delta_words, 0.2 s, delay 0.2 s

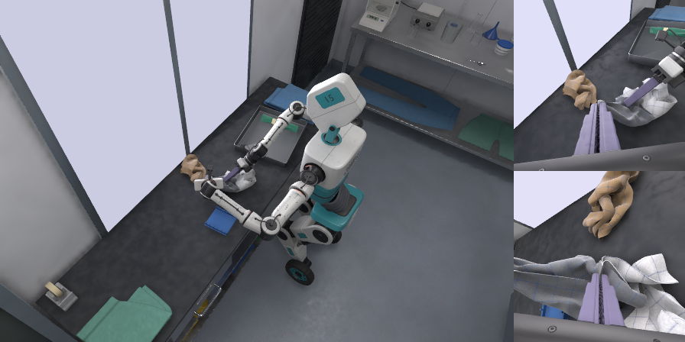R -81 1579 1199, -69 68 -25, 45 68 59, 3. L -159 1422 1086, -10 65 75, 99 -1 13, 3. Base. Camera 1639, 4 78 62, 100 -6 0

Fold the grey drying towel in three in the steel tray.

R right 0 close 3 L up 1 near 1 tipaway 0 open 3
